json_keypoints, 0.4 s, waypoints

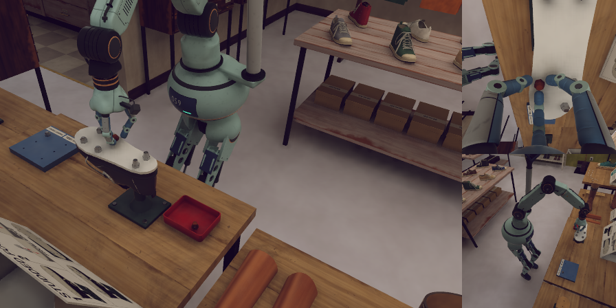R 489 178 972, -1 0 -100, 91 -40 -1, 26, tips 0 -21 147, 18 11 147, -18 10 147. Base. Camera 946 901 1561, -64 -47 -61, -63 77 6
{"arm": {"points": [489.5, 177.3, 1092.5, 467.9, 186.9, 972.6, 509.8, 168.3, 972.4], "thumb": [0.0, -20.9, 146.6], "index": [18.3, 10.7, 146.8], "middle": [-18.0, 10.4, 146.7]}, "base": [0.0, 0.0, 0.000]}

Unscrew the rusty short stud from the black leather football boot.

{"arm": {"points": [489.8, 177.7, 1092.5, 484.4, 200.3, 972.5, 493.2, 154.7, 972.5], "thumb": [0.0, -20.7, 146.6], "index": [18.6, 11.2, 146.8], "middle": [-18.1, 10.5, 146.6]}, "base": [-0.2, -0.2, 0.000]}
